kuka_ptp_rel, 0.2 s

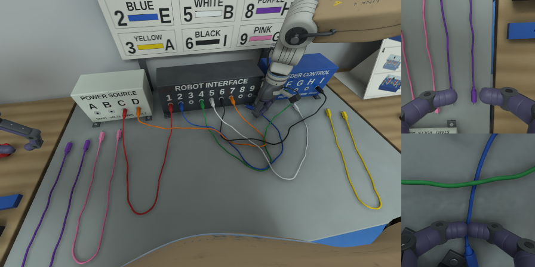R joints 118 29 -126 85 -68 23 24, 462 -304 -1, 0 0 -100, -49 87 0, 0, tips 0 -8 131, 0 5 131. L joints 149 45 -128 117 -78 34 62, 345 340 125, 0 0 -100, 0 100 0, 23, tips 0 20 131, 0 -19 131. Torso joints 375. Base. Camera 108 -13 415, 59 -11 -80, -18 -98 0

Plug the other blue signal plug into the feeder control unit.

R: SET_thumb({thumb_x 0.0, thumb_y 7.5, thumb_z -7.0})
R: SET_index({index_x 0.0, index_y -9.8, index_z -12.2})
